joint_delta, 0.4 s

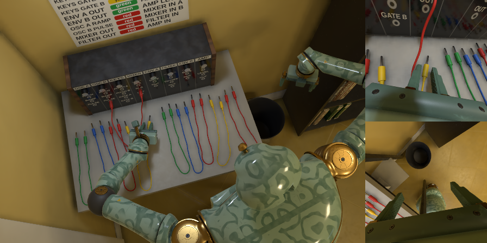R joints 108 77 -118 106 -118 86 -135, 414 -434 924, 0 -1 -100, -66 -75 1, 110. L joints 84 43 -120 89 5 -19 -82, 593 190 830, 65 -41 -64, -52 -86 2, 23. Torso joints 337. Base. Camera 20 225 2227, 34 -12 -93, -46 -89 -6

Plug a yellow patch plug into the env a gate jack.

L480488513477487506502500 B500500500
